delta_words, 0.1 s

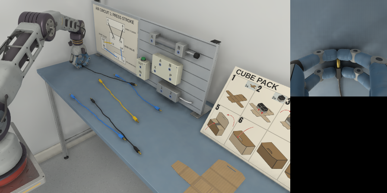R -376 634 1228, -4 100 5, 62 -2 79, 0, tips 18 -8 130, 18 5 130, -18 13 131, -18 -13 130. Base. Camera 635, 3 57 82, 100 -5 0

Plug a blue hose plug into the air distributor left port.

R right 0 tipaway 0t500499500i500501500m500498498r500502499 B500500500
